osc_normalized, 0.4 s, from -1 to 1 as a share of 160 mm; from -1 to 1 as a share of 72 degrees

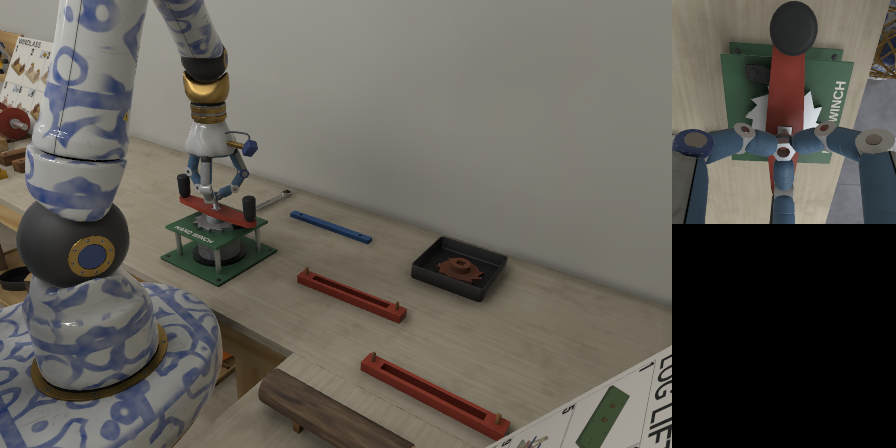R 364 207 124, -1 0 -100, -96 27 1, 15, tips 0 -15 132, 15 8 133, -13 7 133. Base. Camera -86 -556 517, 63 63 -46, 71 -70 3

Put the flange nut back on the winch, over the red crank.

[-0.011, 0.000, -0.010, -0.015, -0.003, -0.014, 1.00, 0.000, 0.000, 0.000, 0.000, 0.000, 0.000, 0.000, 0.000, 0.000, 0.000, 0.000, 0.000]
